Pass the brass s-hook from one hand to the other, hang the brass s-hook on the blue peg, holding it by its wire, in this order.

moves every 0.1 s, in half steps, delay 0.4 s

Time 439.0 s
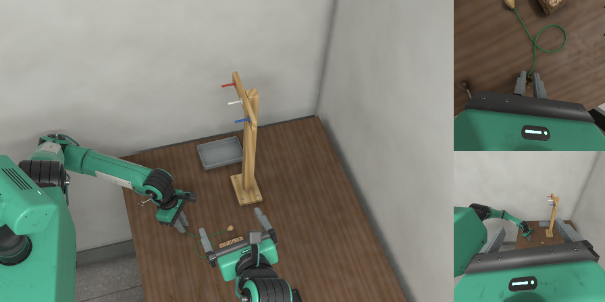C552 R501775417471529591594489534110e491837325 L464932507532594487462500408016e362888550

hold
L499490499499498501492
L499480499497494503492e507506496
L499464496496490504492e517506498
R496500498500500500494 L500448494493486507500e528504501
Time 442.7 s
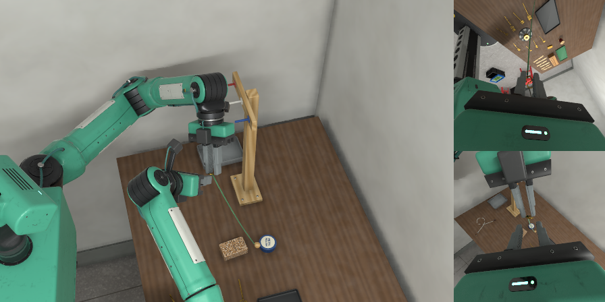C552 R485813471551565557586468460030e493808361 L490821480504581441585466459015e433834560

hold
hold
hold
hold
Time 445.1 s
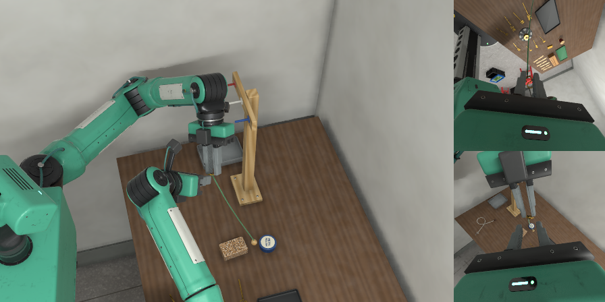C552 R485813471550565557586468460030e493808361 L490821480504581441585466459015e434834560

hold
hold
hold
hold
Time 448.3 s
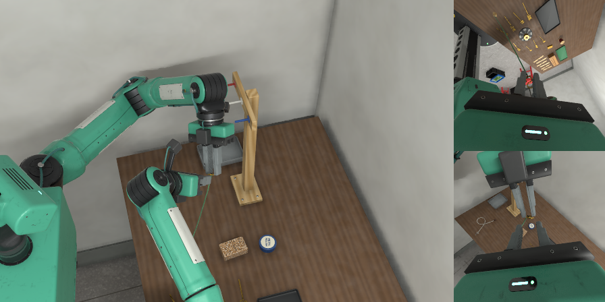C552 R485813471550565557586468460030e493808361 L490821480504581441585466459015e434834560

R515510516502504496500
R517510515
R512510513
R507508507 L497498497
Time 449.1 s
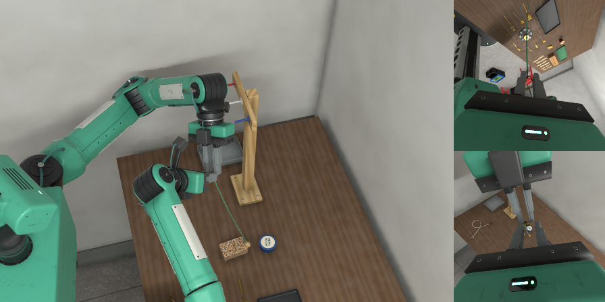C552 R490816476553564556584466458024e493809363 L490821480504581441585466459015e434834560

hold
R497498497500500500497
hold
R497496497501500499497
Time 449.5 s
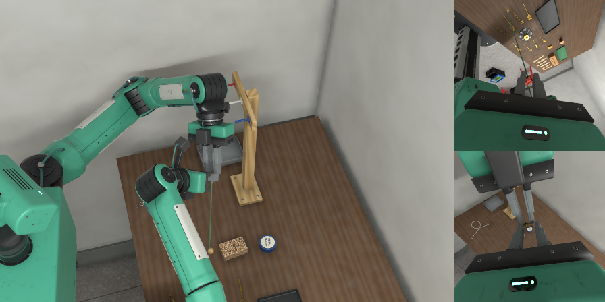C552 R490817476553564556584466458024e493809364 L490821480504581441585466459015e434834560

hold
R499498496500500500497
hold
hold
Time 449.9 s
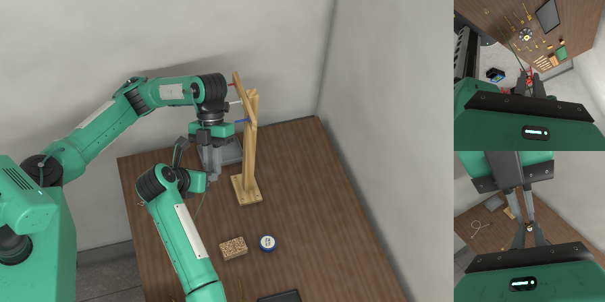C552 R490817476553564556584466458016e493809364 L490821480504581441585466459015e434834560

L497498497500500500500
hold
hold
hold
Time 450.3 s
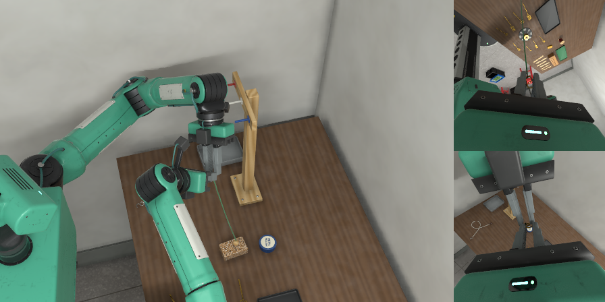C552 R490817476553564556584466458015e493810364 L490821480504581441585466459015e434834560

hold
hold
hold
hold
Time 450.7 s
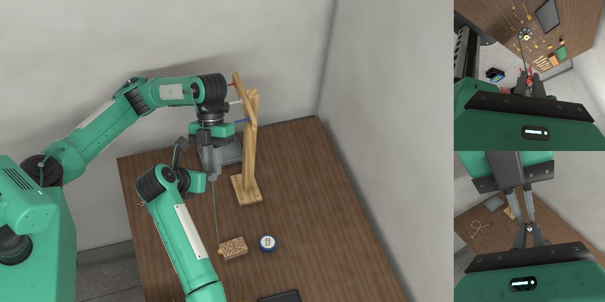C552 R490817476553564556584466458015e493810364 L490821480504581441585466459015e434834560

hold
hold
hold
hold
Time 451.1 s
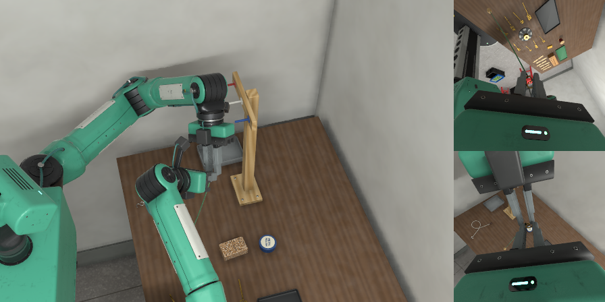C552 R490817476553564556584466458015e493810364 L490821480504581441585466460015e434834560

hold
hold
hold
hold
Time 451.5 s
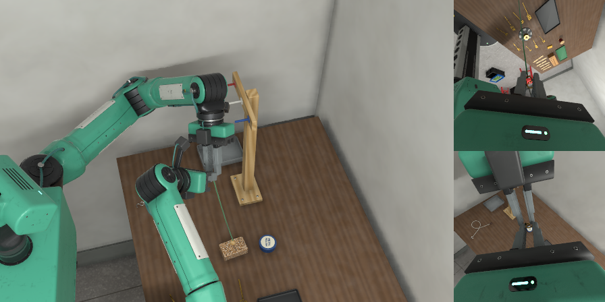C552 R490817476553564556584466458015e493810364 L490821480504581441585466460015e434834560

hold
hold
hold
hold
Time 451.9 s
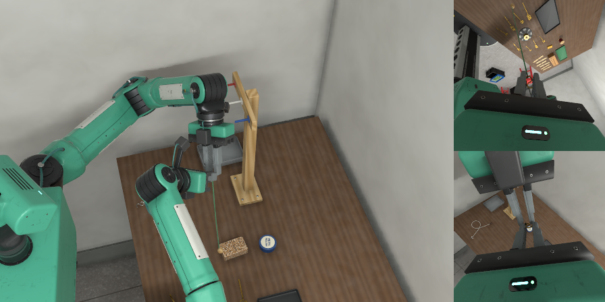C552 R490817476553564556584466458015e493810364 L490821480504581441585466460015e434834560

hold
hold
hold
hold
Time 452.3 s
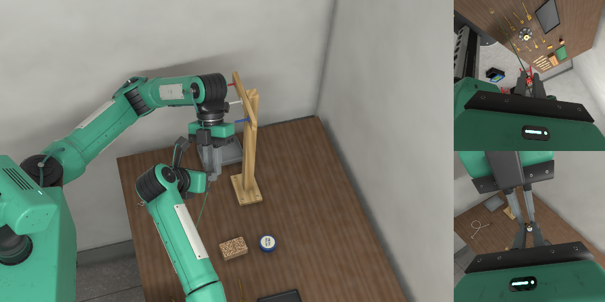C552 R490817476553564556584466458015e493810364 L490821480504581441585466460015e434834560

hold
hold
hold
hold
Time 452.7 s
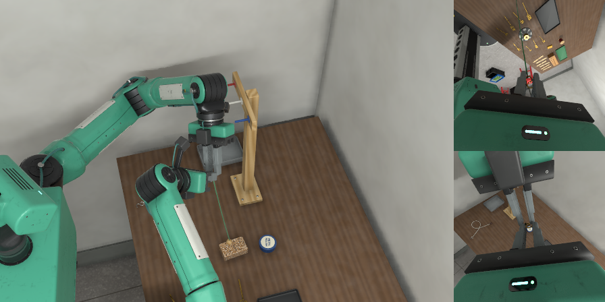C552 R490817476553564556584466458015e493810364 L490821480504581441585466460015e434834560

hold
hold
hold
hold
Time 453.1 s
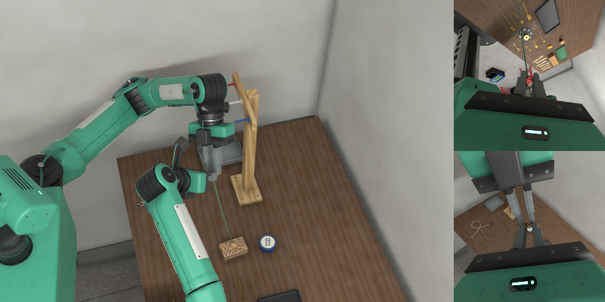C552 R490817476553564556584466458015e493810364 L490821480504581441585466460015e434834560

hold
hold
hold
hold
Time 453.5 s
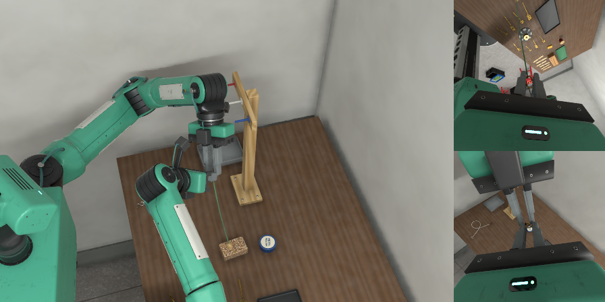C552 R490817476553564556584466458015e493810364 L490821480505581441585466460015e434834560

hold
hold
hold
hold
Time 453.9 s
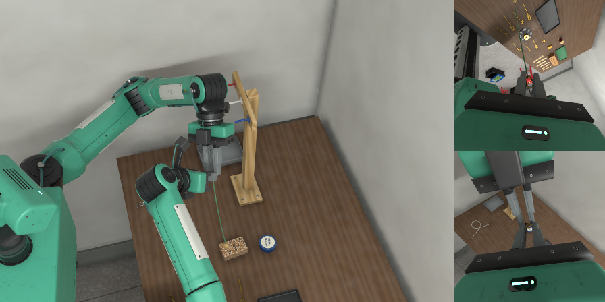C552 R490817476553564556584466458015e493810364 L490821480505581441585466460015e434834560

hold
hold
hold
hold
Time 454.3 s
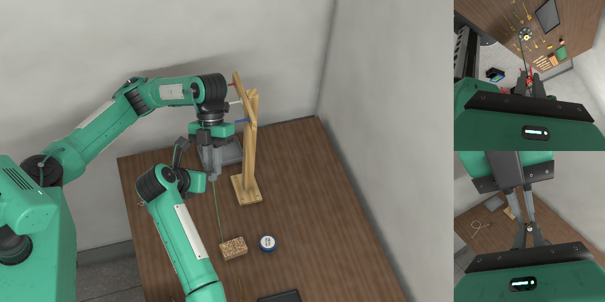C552 R490817476553564556584466458015e493810364 L490821480505581441585466460015e434834560

hold
hold
hold
hold
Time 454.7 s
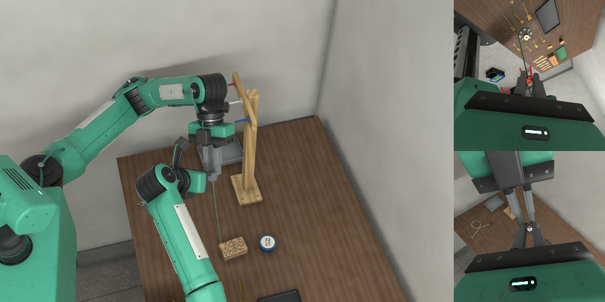C552 R490817476553564556584466458015e493810364 L490821480505581441585466460015e434834560

hold
hold
hold
hold
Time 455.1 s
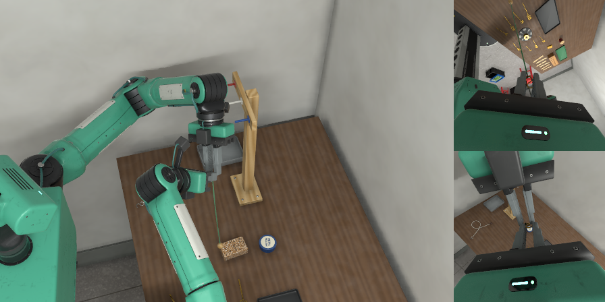C552 R490817476553564556584466458015e493810364 L490821480505581441585466460015e434834560

hold
hold
hold
hold
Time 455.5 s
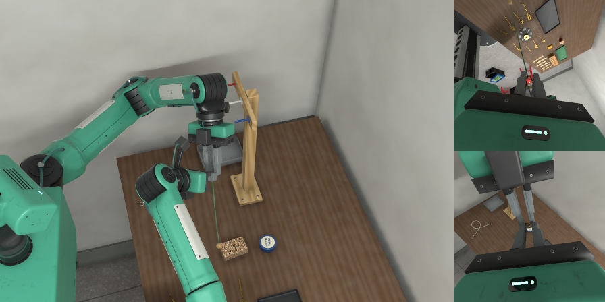C552 R490817476553564556584466458015e493810364 L490821480505581441585466460015e434834560

hold
hold
hold
hold
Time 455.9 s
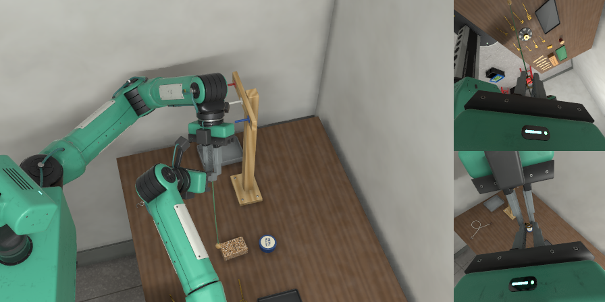C552 R490817476553564556584466458015e493810364 L490821480505581441585466460015e434834560

R497498497500500500495 L496498498500500500517
hold
L497498497
hold
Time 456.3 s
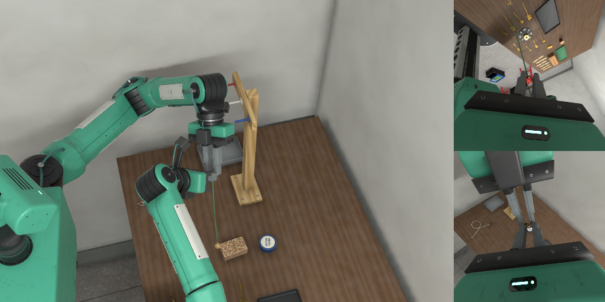C552 R490817476553564556584466458015e493810364 L490821480505581441585466460015e434834560

L499498499
L500494503
L500488511
R497498500501502501500 L502480523
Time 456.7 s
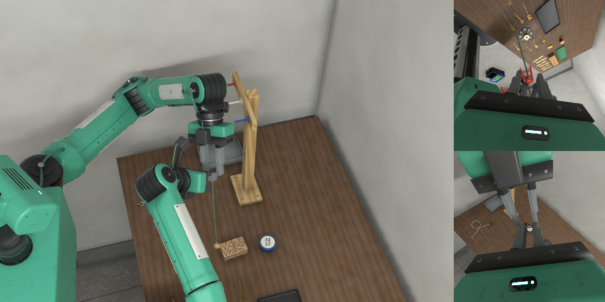C552 R490817476553564556584466458014e493810364 L490821480504581441585466460032e433834560

R497498503503504503500 L502472537
R496500507504504504500 L500464550499496499500
R497502511506506506500 L494458564496494496500
R495502515507508510500 L487454576493490493500
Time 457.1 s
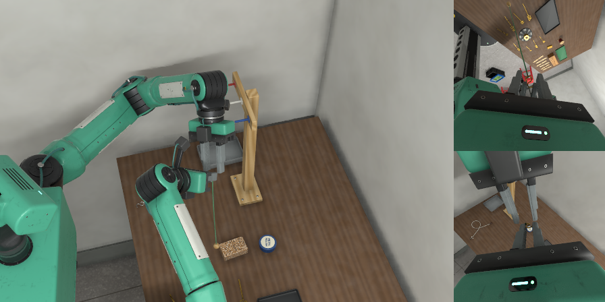C552 R490817476553564556584467458014e493810364 L491819483504581441585466460032e433833560

R494502522508510514500 L481452584490488493500
R494502528511512517500 L477450589490486493500
R496504531514516520500 L475450590490484490500
R498506535515518522500 L475448590490484490500
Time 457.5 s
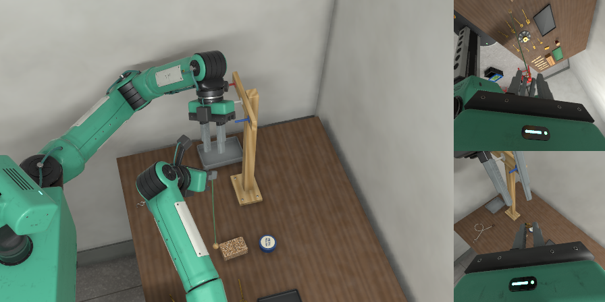C552 R490817479552564556584473453014e493811367 L490811496509579439585462464032e427830564

R496506540516518523500 L477450589489486491500
R496506545519520526500 L480454580490488493500
R497506547519520529500 L481462567493488493500
R499506548518520527500 L486474544496492496500
